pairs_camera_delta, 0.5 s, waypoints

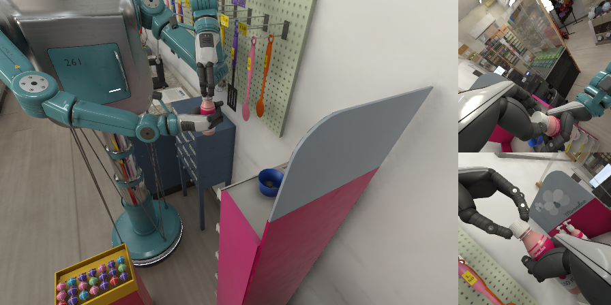R -27 -135 711, 68 -49 55, 73 42 -53, 0, tips 38 53 117, 20 38 108, 6 31 95. L -63 -172 623, -1 77 64, -16 -63 76, 22, tips 15 -27 124, 21 -63 125, 4 -64 125. Camera 581, 5 -75 -66

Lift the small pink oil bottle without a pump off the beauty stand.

R: position x=-26 y=+31 z=+10 rotation rx=-0.1 ry=+0.1 rz=-0.1 thumb thumb_x=+1 thumb_y=-3 thumb_z=+1 index index_x=-4 index_y=-11 index_z=-12 middle middle_x=+0 middle_y=-2 middle_z=-14 | L: position x=-26 y=+29 z=+9 grip=-15 thumb thumb_x=+0 thumb_y=-15 thumb_z=-4 index index_x=-1 index_y=+7 index_z=-2 middle middle_x=+0 middle_y=+7 middle_z=-3
